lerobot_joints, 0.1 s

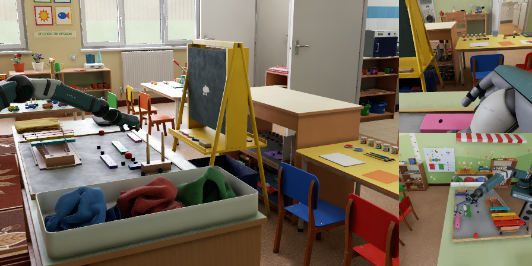R joints -66 67 48 8 57, 386 796 58, -27 65 -71, 92 40 2, 27, tips 15 18 124, 15 76 125, 6 43 74. Torso joints 471. Base. Camera 1193 -979 534, -25 93 -25, 97 26 0
{"j1.pos": -65.8, "j2.pos": 67.1, "j3.pos": 47.9, "j4.pos": 8.4, "j5.pos": 57.4, "grip.pos": 28, "thumb_x.pos": 14.7, "thumb_y.pos": 17.8, "thumb_z.pos": 124.2, "index_x.pos": 15.1, "index_y.pos": 75.6, "index_z.pos": 125.4, "middle_x.pos": 6.4, "middle_y.pos": 43.2, "middle_z.pos": 74.3, "t1.pos": 470.8, "forward.pos": 0.0, "left.pos": 0.0, "turn_left.pos": 0.0}

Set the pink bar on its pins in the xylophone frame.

{"j1.pos": -65.4, "j2.pos": 68.7, "j3.pos": 45.7, "j4.pos": 8.4, "j5.pos": 59.5, "grip.pos": 28, "thumb_x.pos": 14.8, "thumb_y.pos": 17.3, "thumb_z.pos": 124.2, "index_x.pos": 15.0, "index_y.pos": 75.4, "index_z.pos": 125.4, "middle_x.pos": 5.7, "middle_y.pos": 43.3, "middle_z.pos": 74.0, "t1.pos": 470.9, "forward.pos": 0.0, "left.pos": 0.0, "turn_left.pos": 0.0}
